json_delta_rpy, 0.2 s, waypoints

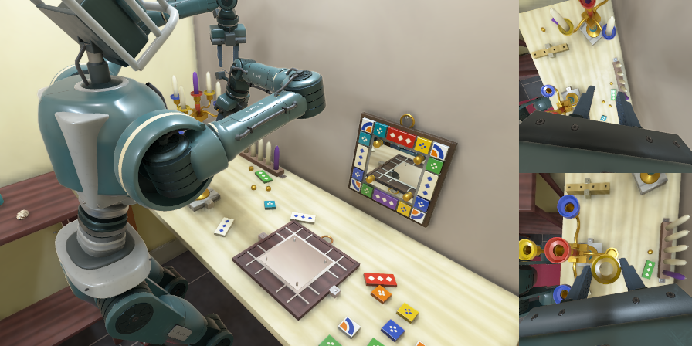R 403 114 262, -12 40 -91, 96 27 -1, 51. L 522 237 419, 10 19 -98, 89 -45 1, 39. Base. Camera -180 -712 707, 57 63 -53, 75 -66 1

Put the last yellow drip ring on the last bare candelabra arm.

{"right": {"position": {"x": 4.2, "y": 27.5, "z": -12.0}, "rotation": {"roll": 0.3, "pitch": -0.3, "yaw": -0.1}, "grip": 0.44}, "left": {"position": {"x": 0.1, "y": -0.7, "z": 0.1}}}
